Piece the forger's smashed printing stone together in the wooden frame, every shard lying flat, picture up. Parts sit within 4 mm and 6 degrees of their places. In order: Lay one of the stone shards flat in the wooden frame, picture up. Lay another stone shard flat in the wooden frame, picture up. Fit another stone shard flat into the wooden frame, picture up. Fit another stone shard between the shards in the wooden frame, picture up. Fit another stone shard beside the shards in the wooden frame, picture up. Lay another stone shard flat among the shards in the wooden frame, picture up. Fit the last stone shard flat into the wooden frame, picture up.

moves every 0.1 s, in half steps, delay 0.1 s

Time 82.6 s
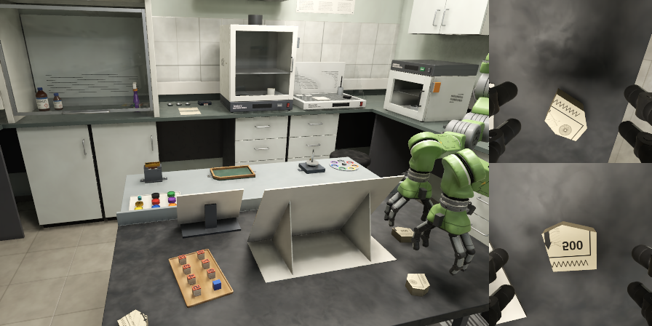C522 R638639490500600500600500500106t518439646i518561647m482561647r482439646e697580539 L630634435501600500555500417092t518554647i518446647m482446647r482554647e697592461

L456512483499426503500
L468520490499444503500
L482524495498464501500
L494516499498484501500
L499504503
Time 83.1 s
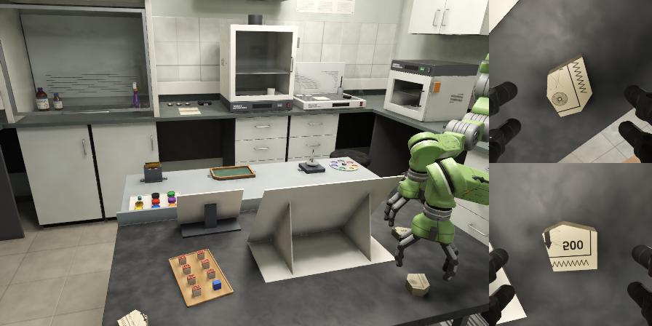C522 R637639489500600500600500500106t518439646i518561647m482561647r482439646e697580539 L620639431501600500590499456092t518554647i518446647m482446647r482554647e690592458

hold
hold
L504498502
hold
R504498502
R505498504
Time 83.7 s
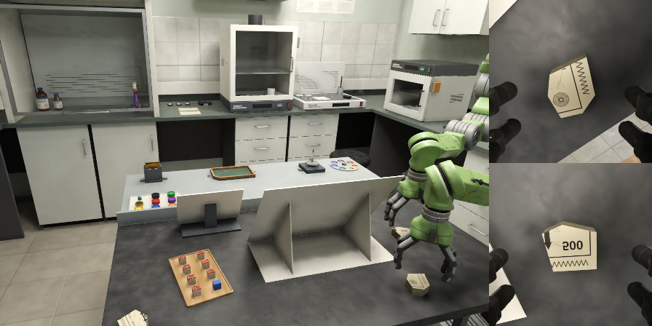C522 R637639490500600500600500500106t518439646i518561647m482561647r482439646e697580539 L620640431500600500590500456092t518554647i518446647m482446647r482554647e691592459

hold
hold
hold
R502516503500498500500t500506500i500495500m500495500r500506500 L502516503t500494500i500504500m500504500r500496500
R500534504 L502536503
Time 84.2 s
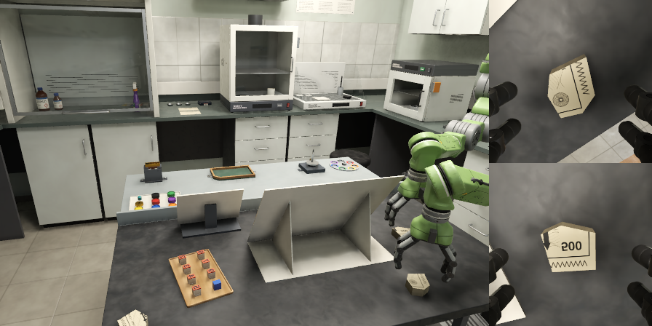C522 R638641490500600500600500501104t518440647i518560647m482560647r482440646e697581540 L620641431500600500590500456090t518553647i518447647m482447647r482553647e691593459

R500544504i500495500m500495500 L502542503
R502542503i500495500m500495500r500506500 L502540503i500504500m500504500r500496500
R505534504t500501500i500495500m500495500r500506500 L504532502i500504500m500504500r500496500
R504520502t500502500i500495500m500495500r500506500 L504518502i500504500m500504500r500496500
R504510502t500503500i500495500m500495500r500506500 L503506501t500498500i500504500m500504500r500496500
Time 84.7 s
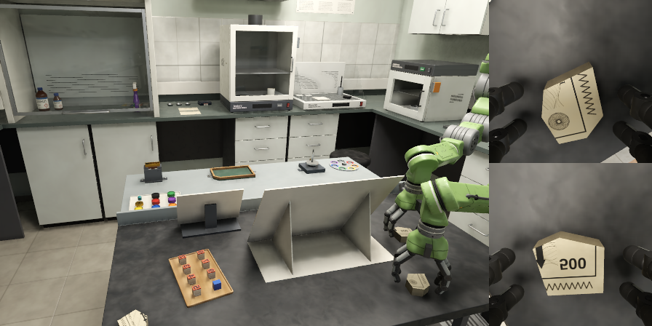C522 R638651490501600500600499501090t518446646i518552647m482552647r482450646e697585540 L620651432501600500590499456079t518548647i518453647m482453647r482547647e692596459

R502502503t500504500i500495500m500495500r500506500 Lt500497500i500504500m500504500r500496500
Rt500504500i500495500m500495500r500506500 Lt500497500i500504500m500504500r500496500
Rt500504500i500495500m500495500r500506500 Lt500497500i500505500m500505500r500495500
Rt500504500i500495500m500495500r500505500 Lt500497500
Rt500504500i500495500m500495500r500505500 Lt500497500i500505500m500505500r500495500
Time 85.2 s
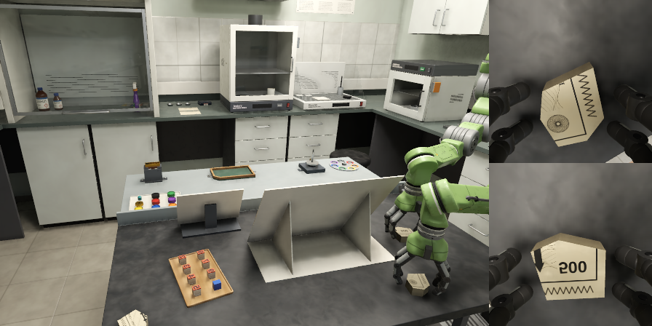C522 R638651490501600500600499501077t518452646i518545647m482545647r482458646e697586540 L620651432500600500590500456069t518544647i518459647m482459647r482541647e692596459

Rt500504500i500495500m500495500r500505500 Lt500496500i500505500m500505500r500495500
Rt500504500i500495500m500495500r500505500 Lt500495500i500505500m500505500r500495500
Rt500504500i500495500m500495500r500505500 Lt500495500i500505500m500505500r500495500
Rt500505500i500495500m500495500r500505500 Lt500495500i500505500m500505500r500495500
Rt500505500i500495500m500495500r500505500 Lt500495500i500505500m500505500r500495500
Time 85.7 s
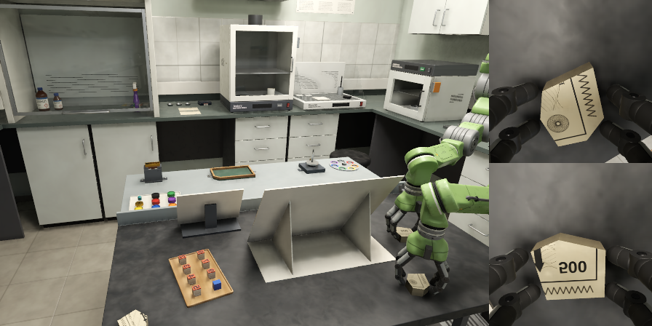C522 R638651490501600500600499501064t518458646i518538647m482538647r482465646e697586540 L620651431500600500590500456055t518537647i518466647m482466647r482534647e692596459

Rt500505500i500495500m500495500r500505500 Lt500495500i500506500m500506500r500494500
Rt500505500i500495500m500495500r500505500 Lt500494500i500506500m500506500r500494500
Rt500501500i500499500m500499500r500501500 Lt500494500i500506500m500506500r500494500
Rt500506499i500491498m500491498r500508498 Lt500494500i500500499m500506500r500499500
Rt500511498i500483496m500483496r500516496 Lt500500499m500506499
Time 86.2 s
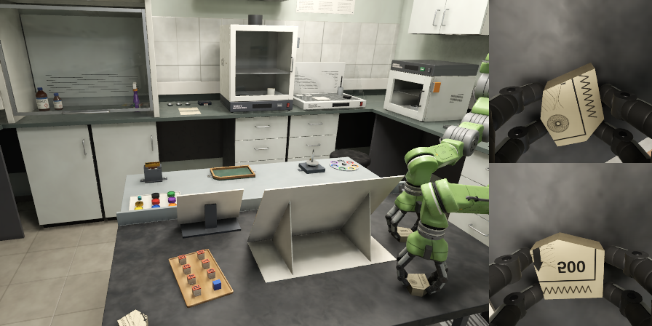C522 R638651490501600500600499501057t518462647i518535647m482535647r482468646e697586540 L620651431500600500590500456044t518530647i518470647m482473647r482529647e692596459

Rt500515498i500478495m500478495r500521495 Lt500494498i500510497m500508497r500491497
Rt500514498 Lt500489497i500519495m500515495r500483495
Rr500520495 Lt500484496i500524494m500520493r500477493
Li500522494
hold
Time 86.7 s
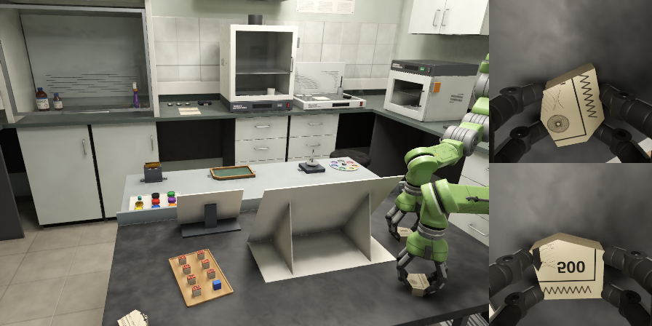C522 R638651490500600500600500501055t518463646i518534646m482534646r482469646e697586540 L620651431500600500590500456042t519529647i518471646m482475646r482527646e692596459

hold
L505496504
L505494504
hold
hold
hold
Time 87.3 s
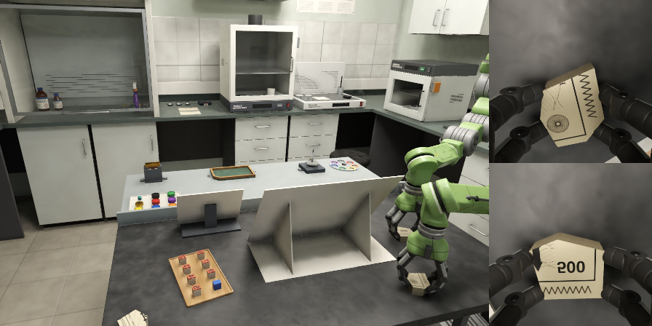C522 R638651490500600500600500501055t518463646i518534646m482534646r482469646e697586540 L620651432500600500590500456041t519529647i518471646m482475646r482527646e692596459

R502478503 L502476503
R504456502 L504452502
R503432501 L506426501
R506414501499502503500 L511410498500506500500
R511398498500506500500 L521398489500520500500
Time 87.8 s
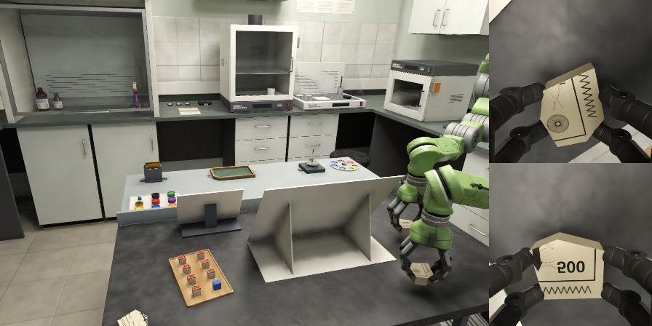C522 R638638490500600500600500500055t518463646i518533646m482534646r482469646e698581540 L621637431500600500589500455041t519529647i518471646m482475646r482527646e691592459

R518396495500510500500 L534402479500534500500
R532412487500520500500 L546436468500548500500
R544440479502528499500 L553474464500554500500
R544472479502528499500 L547498470499546498500
R535496485500524500500 L532504480499532498500
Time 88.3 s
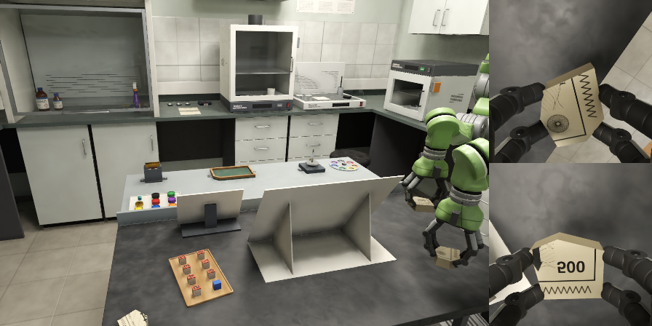C522 R646620486500600500598500481055t518463646i518533646m482534646r482469646e701574538 L632624423499600500564500423041t519529647i518471646m482475646r482527646e698587456

R522504493500514500500 L515502493501516497500
L506498501
hold
hold
hold
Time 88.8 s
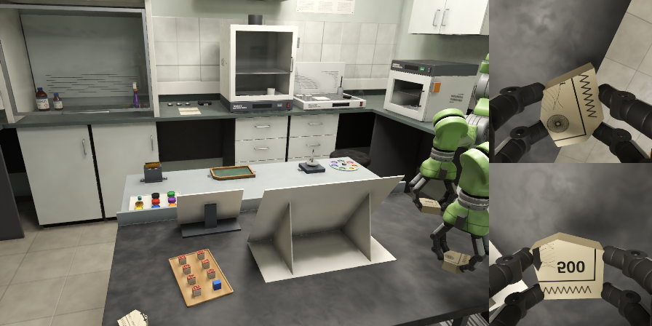C522 R648620485500600500597500475055t518463646i518533646m482534646r482469646e703575538 L633625422501600500558500419041t519529647i518471646m482475646r482527646e699587455

B499494501
B496483502
L503494508498500501500 B493471503
L504490514 B490460503
B488451504
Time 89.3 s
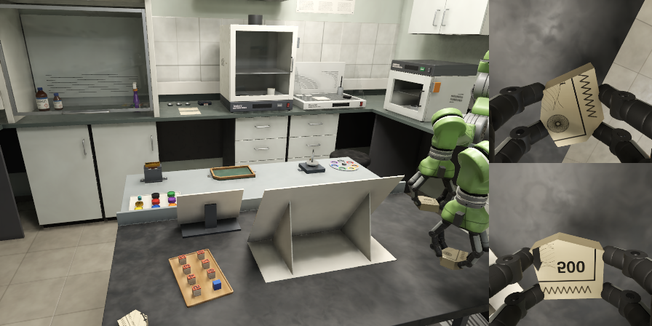C522 R651621494500600501597500476055t518463646i518533646m482534646r482469646e705575549 L636626432500600500559500419041t519529647i518471646m482475646r482527646e702587467

B486444505
B485440506
B485438506
B485439506
B486443505
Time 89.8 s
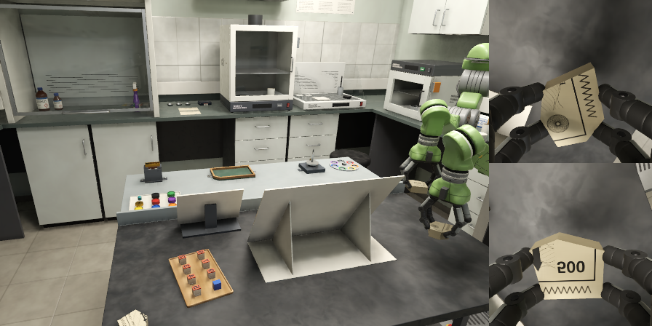C522 R657620526500600500598500478055t518463646i518533646m482534646r482469646e710575580 L644625463500600500561500421041t519529647i518471646m482475646r482527646e709587498

B488448505
B489456504
B491465503
B494476502
B497488502
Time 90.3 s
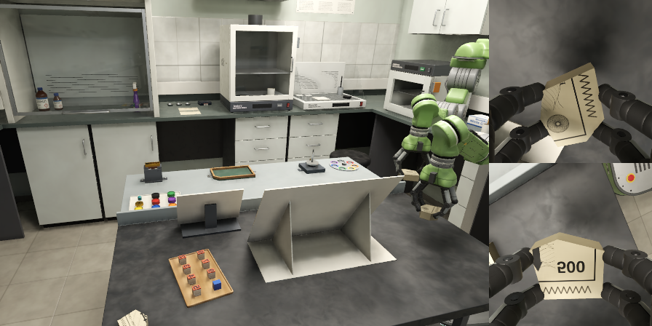C522 R662620548500600500598500480055t518463646i518533646m482534646r482469646e713575602 L649625485500600499562499421041t519529647i518471646m482475646r482527646e713587520

hold
hold
hold
hold
R504494510
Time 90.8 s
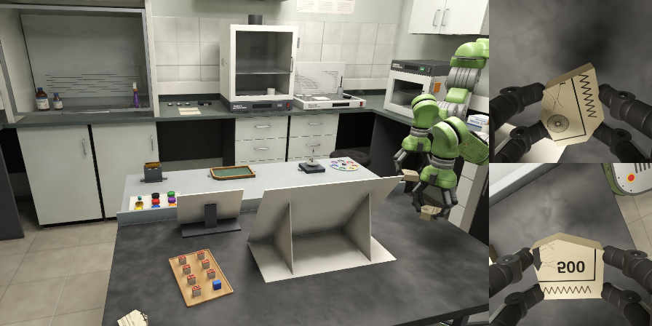C522 R662621546500600500598500480055t518463646i518533646m482534646r482469646e713575602 L649626483500600500562500422041t519529647i518471646m482475646r482527646e714587520

hold
hold
hold
hold
hold
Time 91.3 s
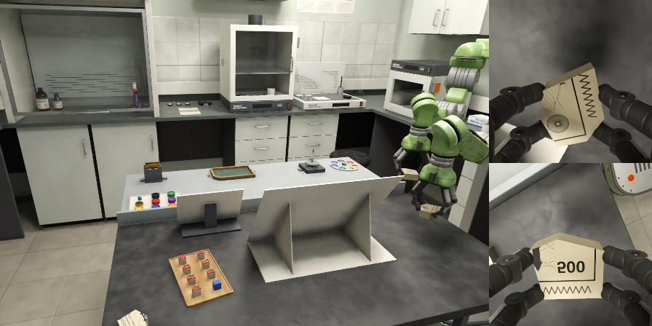C522 R662620547500600500598500480055t518463646i518533646m482534646r482469646e713575602 L649625484500600500562500422041t519529647i518471646m482475646r482527646e714587520

B501498500
B503494500
B505487500
B508481500
B511474500
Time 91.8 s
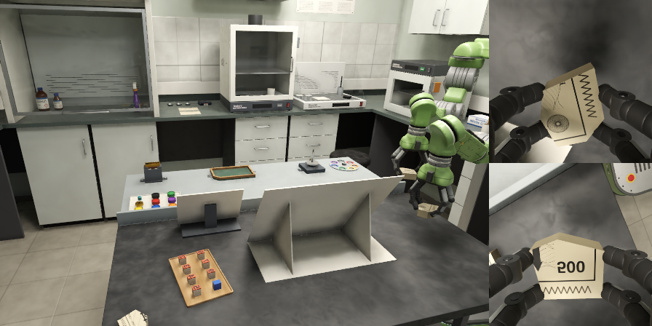C522 R659620551499600500598501480055t518463646i518533646m482534646r482469646e711575608 L647625488500600500562500422041t519529647i518471646m482475646r482527646e711587525

B513468500
B515463501
B518458501
B520454501
B522449501
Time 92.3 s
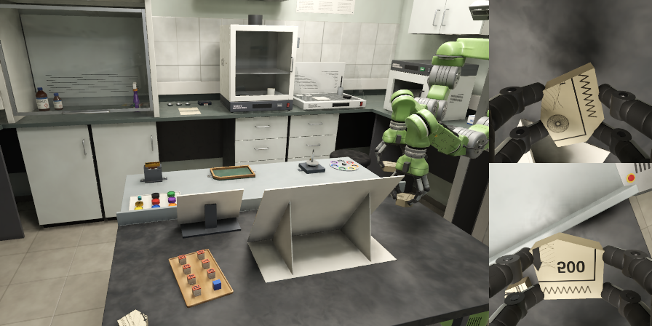C522 R648620571500600500598500480055t518463646i518533646m482534646r482469646e700575627 L636625508500600500562500422041t519529647i518471646m482475646r482527646e700587545

B523445500
B525442500
B526439501
B527437501
B528435501
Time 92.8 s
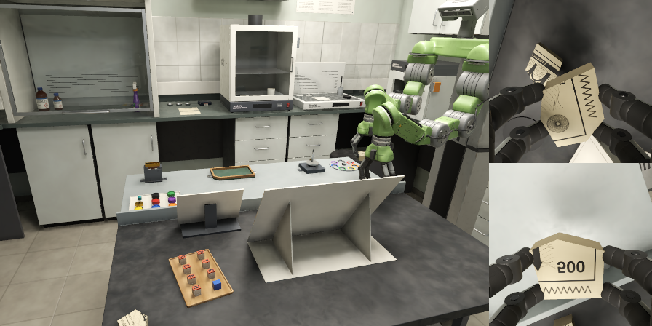C522 R631620602500600500598500480055t518463646i518533646m482534646r482469646e682575658 L619625539500600500562500422041t519529647i518471646m482475646r482527646e683587575

B528434501
B528434501
B528434501
B528435501
B527436501
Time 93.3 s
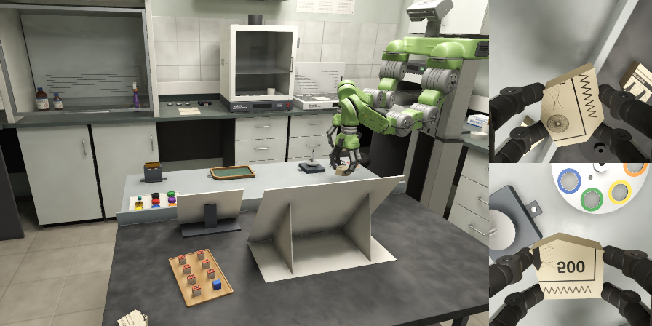C522 R611620636500600500598500481055t518463646i518533646m482534646r482469646e663575692 L600625572500600500563500422041t519529647i518471646m482475646r482527646e664587609

Lt499485495i501521494m501520493r501479493 B526438500
L504496502 B525441500
Rt500514497i500480496m500481496 B524444501
B522448501
B520452501
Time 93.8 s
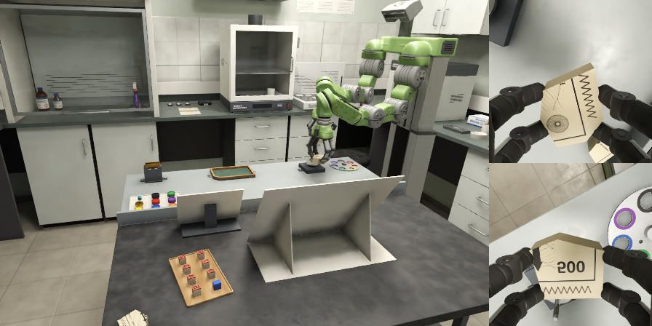C522 R594620665500600500598500481055t518463646i518534646m482534646r482469646e646575721 L583625602500600500563500422041t518529646i518471646m482475646r482526646e647587639

B518457500
B516462500
B514467500
B512473501
B509479501
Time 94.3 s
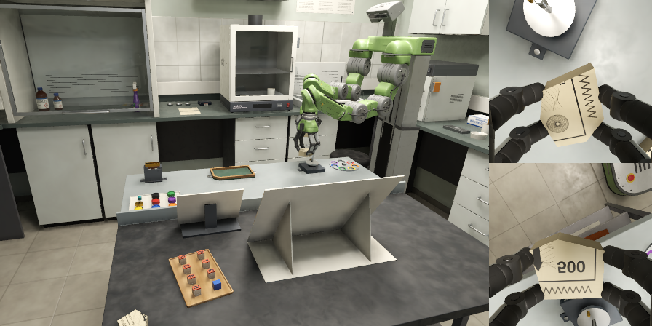C522 R584620684500600500598500481055t518463646i518534646m482534646r482469646e635575740 L572625621500600500563500422041t518529646i518471646m482475646r482526646e636587658

B506486500
B503492500
hold
hold
hold
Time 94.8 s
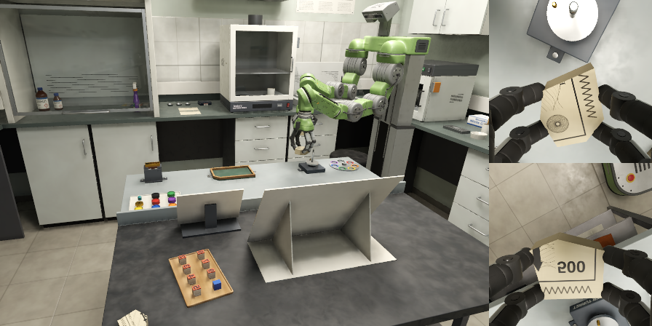C522 R582620688500600500598500481055t518463646i518534646m482534646r482469646e633575744 L570625624500600500563500422041t518529646i518471646m482475646r482526646e634587662

hold
hold
hold
hold
hold
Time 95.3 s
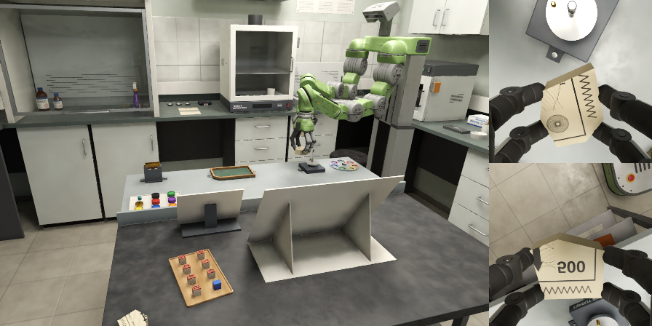C522 R582620688500600500598500481055t518463646i518534646m482534646r482469646e633575744 L570625625500600500563500422041t518529646i518471646m482475646r482526646e634587662

hold
hold
L502496503 B504499503
B509497506
B514495510
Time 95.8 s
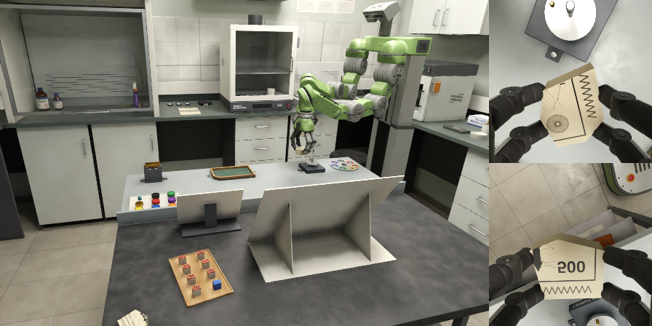C522 R581620687499600500598501482055t518463646i518534646m482534646r482469646e631575744 L570625624500600500564500423041t518529646i518471646m482475646r482526646e633587661

B519494513
B525492516
B529491519
B533490523
B537489525
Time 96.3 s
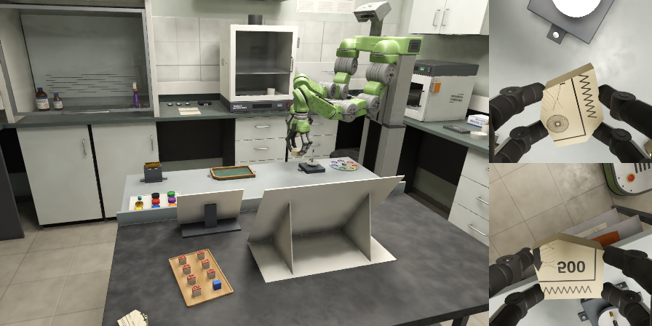C522 R570620682500600500599500489055t518463646i518534646m482534646r482469646e616575741 L563625618500600500569500427041t518529646i518471646m482475646r482526646e624587660

B541487528
B544486530
B547485532
B550485533
B552484535
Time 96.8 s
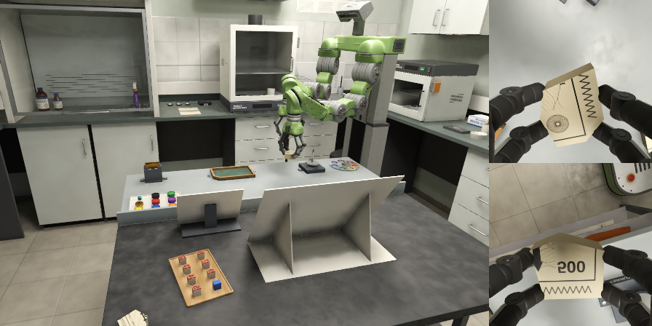C522 R552620671500600500600500500055t518463646i518534646m482534646r482469646e592575736 L553625607500600500577500436041t518529646i518471646m482475646r482526646e608587655

B554484537
B555484538
B556484538
B556483537
B555483537
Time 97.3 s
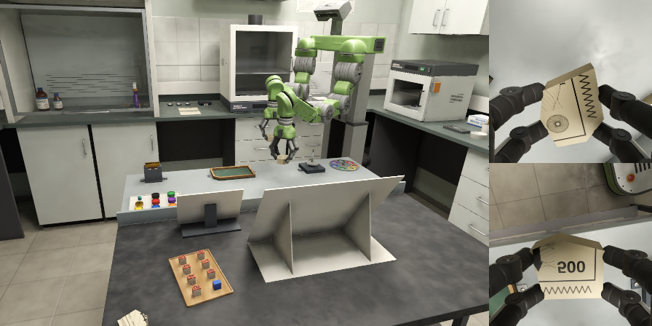C522 R533620654500600500599500514055t518463646i518534646m482534646r482469646e563575724 L543625591500600500585500447041t518529646i518471646m482475646r482526646e591587647

B554484537
B553484536
B551484535
B549485534
B547486531
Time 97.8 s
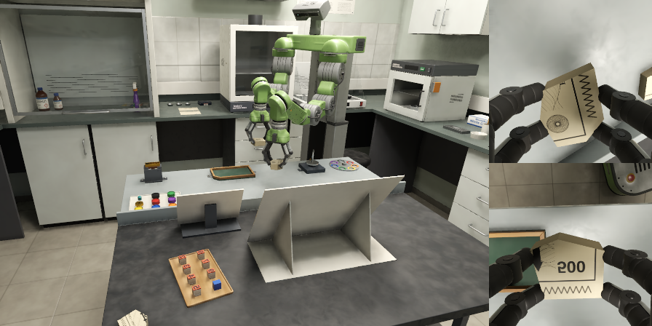C522 R517620637500600500596500528055t518463646i518534646m482534646r482469646e537575710 L535625575500600500591500460041t518529646i518471646m482475646r482526646e575587637

B544487529
B539488527
B535489525
B532490522
B527491518
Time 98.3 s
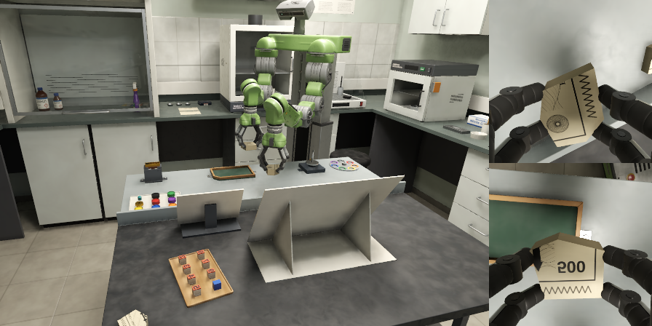C522 R506620622500600500593500537055t518463646i518534646m482534646r482469646e519575697 L531625563500600500595500469041t518529646i518471646m482475646r482526646e565587629

B522493515
B517495512
B513496509
B507497505
hold
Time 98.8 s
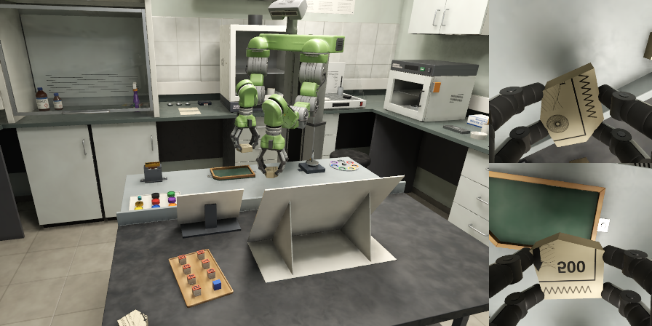C522 R502620616500600500591500541055t518463646i518534646m482534646r482469646e512575692 L529625558500600500596500473041t518529646i518471646m482475646r482526646e560587625

hold
hold
hold
hold
R477504519500502500500 L480502520500514500500
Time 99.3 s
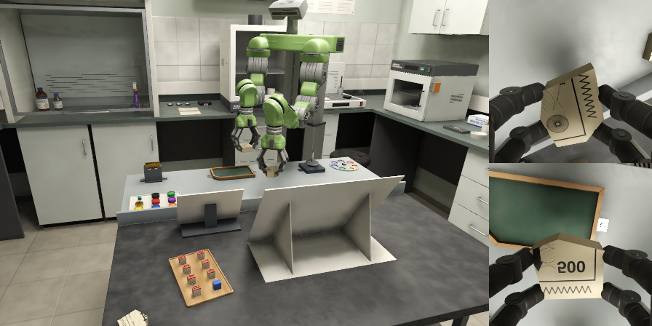C522 R503620616500600500591500541055t518463646i518534646m482534646r482469646e512575692 L530625558500600500596500473041t518529646i518471646m482475646r482526646e560587625

R455512540500506500500 L458504543500528500500
R434520563500508500500 L437508566500542500500
R417524578500510500500 L422510578500552500500
R409526584500512500500 L414514585500558500500
R406528583500512500500 L412516586500562500500
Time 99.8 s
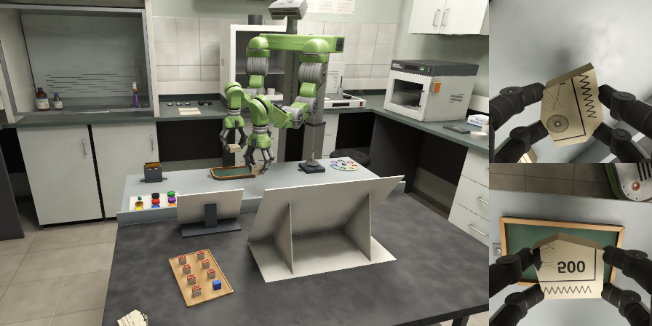C522 R484626633500600499594500534055t518463646i518534646m482534646r482469646e505582705 L512629575500600500577500437041t518529646i518471646m482475646r482526646e554590635

R410528578500510500500 L412518586500562500500
R417526571503510501500 L411518584500562500500
R436520557503508501500 L411518587500562500500
R457512541501506502500 L412518586500560500500
R481506522 L419522582500556500500
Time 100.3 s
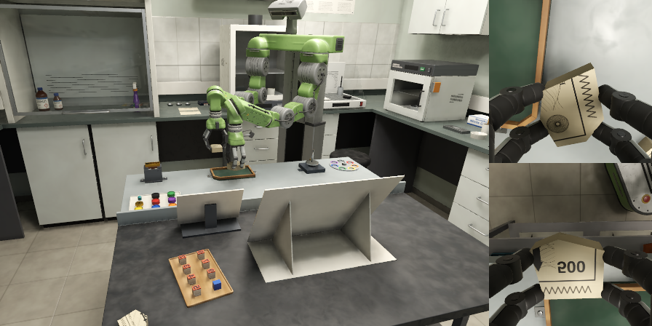C522 R464633649500600500597500526055t518463646i518534646m482534646r482469646e500588716 L487635598502600499529499404041t518529646i518471646m482475646r482526646e544592646

R495500508 L429526571501550502500
L451530550501536502500
L472530527500520500500
L490518511500508500500
hold
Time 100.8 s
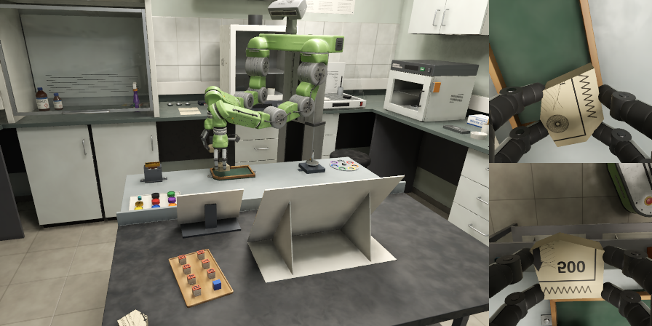C522 R463633650500600500597500525055t518463646i518534646m482534646r482469646e500588716 L475642609502600499500499400041t518529646i518471646m482475646r482526646e538594650

hold
Le506474501
Le506472501
hold
hold
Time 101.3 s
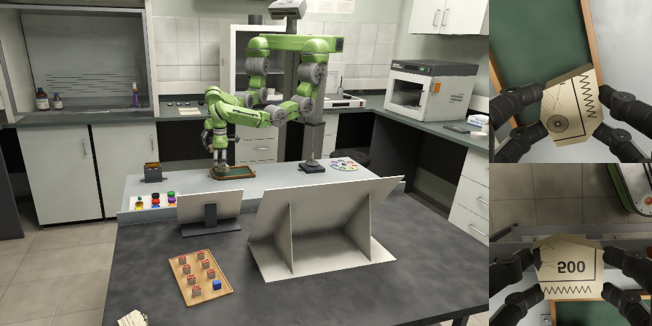C522 R464633650500600500597500525055t518463646i518534646m482534646r482469646e500588716 L475642609502600499500499400041t518529646i518471646m482475646r482526646e539592650

hold
hold
L501498502
L503498501
hold
R503498501
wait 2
R502496503 L503512501
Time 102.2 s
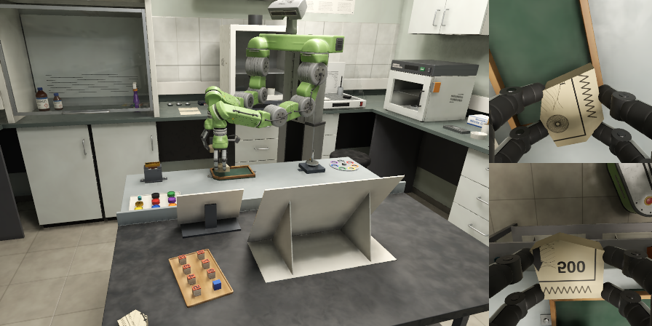C522 R464633650500600500597500525055t518463646i518534646m482534646r482469646e500588716 L475642609502600499500499400041t518529646i518471646m482475646r482526646e539592650

L503526501501498502500
L503528501
L503522501
L502516499
L501510497
